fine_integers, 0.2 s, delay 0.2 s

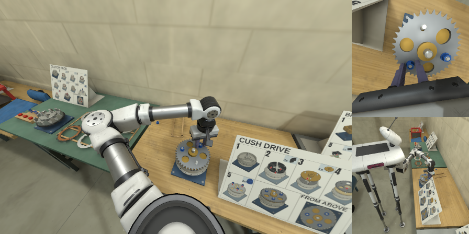R 579 -113 987, 0 0 -100, -21 98 0, 26. Base. Camera 253 1 1468, 73 1 -68, 1 -100 0
57949,-11328,98677,3326,-31236,38,2599,0,0,0

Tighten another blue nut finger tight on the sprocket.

57939,-11308,98657,17146,-26337,39,2599,-7,5,0
